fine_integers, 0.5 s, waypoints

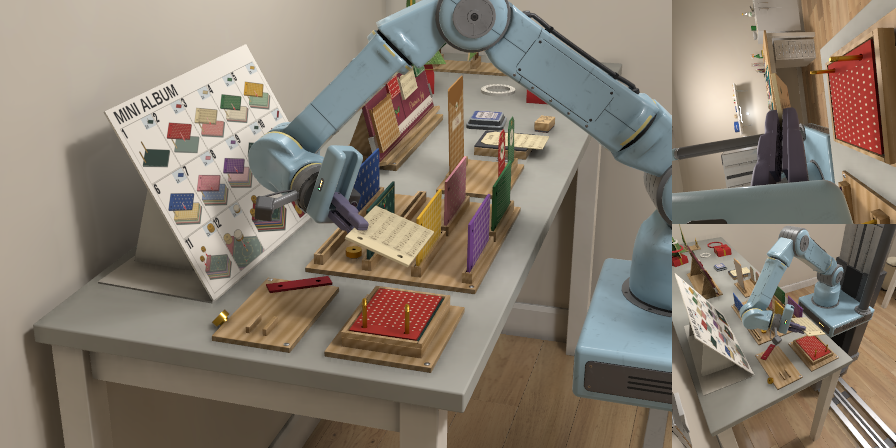R 459 315 130, -76 61 -23, 32 5 -95, 3. Camera 22 1585 683, 32 -87 -38, -94 -34 -2
45876,31485,13048,-15399,-9830,4692,258

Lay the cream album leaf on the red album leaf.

44413,34733,8919,-14286,-7905,6398,0
